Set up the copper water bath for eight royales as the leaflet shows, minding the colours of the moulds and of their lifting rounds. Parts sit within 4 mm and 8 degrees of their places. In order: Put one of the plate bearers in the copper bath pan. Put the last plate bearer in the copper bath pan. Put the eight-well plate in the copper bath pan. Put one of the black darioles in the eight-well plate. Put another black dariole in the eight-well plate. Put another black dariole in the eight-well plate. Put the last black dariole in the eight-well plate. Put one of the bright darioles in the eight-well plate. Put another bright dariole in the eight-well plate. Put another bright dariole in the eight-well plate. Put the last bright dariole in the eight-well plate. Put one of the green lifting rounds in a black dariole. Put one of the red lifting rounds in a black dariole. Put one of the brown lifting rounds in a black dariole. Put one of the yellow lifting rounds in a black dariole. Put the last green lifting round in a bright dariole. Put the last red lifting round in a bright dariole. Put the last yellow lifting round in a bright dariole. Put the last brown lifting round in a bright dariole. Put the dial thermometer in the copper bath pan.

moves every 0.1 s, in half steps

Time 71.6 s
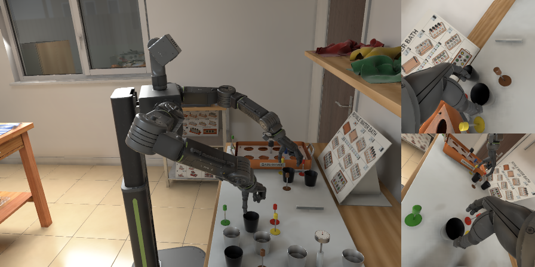C520 R535643472500600500562501579066t513500605i520578605m505579605r492534555l482533550e458563445 L589645553500600500412500547066t513500604i520421606m505421605r492467556l482467550e526583624

L494558501t500496500i500501500m500503500e490570493
L494558501t500493500i500503500m500505500e490568490
L496548502i500503500m500505500e491552492
L496530502t500494500i500503500m500505500e493534493
Lt500494500i500503500m500505500e496518495
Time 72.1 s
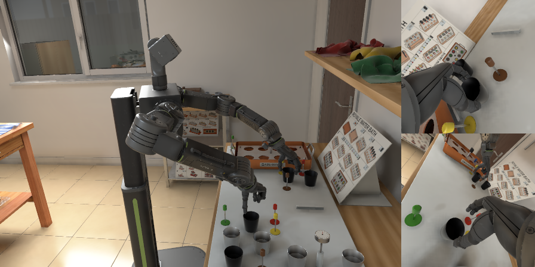C520 R535643472499600500562501579066t513500605i520578605m505579605r492534555l482533550e458563445 L588654552500600500412500547053t513492604i520425606m505427605r492467556l482467550e524594623

Li500503500m500505500
Lt500500501i500503500m501500500
Lt500501500i500504500
hold
Lt500501500i500504500
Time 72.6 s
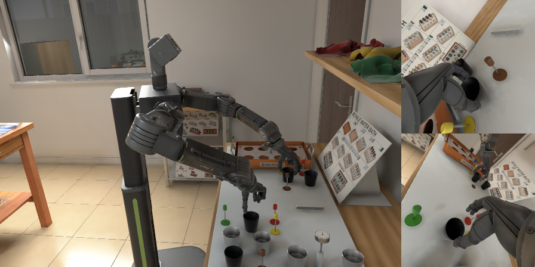C520 R535643472500600500562501579066t513500605i520578605m505579605r492534555l482533550e458563445 L588655553500600500412500547051t513493604i520429606m506428605r492467556l482467550e524595623

Lt500496500i499500500m499502500
Lt500491500i499502500m499504500r500500498l500500498
Lt501486499i499504500m499506499r500500497
L497496501t501488499
L497490501t500488499i500507500m500507499r500500497l501500498
